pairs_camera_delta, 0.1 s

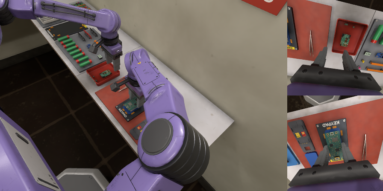R -31 20 706, -6 60 80, -63 -64 43, 41. L -141 -145 776, -6 60 80, -64 -64 43, 50. Base. Camera 1406, 6 -60 -80

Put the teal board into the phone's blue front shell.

R: position x=+0 y=+5 z=+7 grip=-4 | base forward=+0 left=+0 turn_left=+0.0
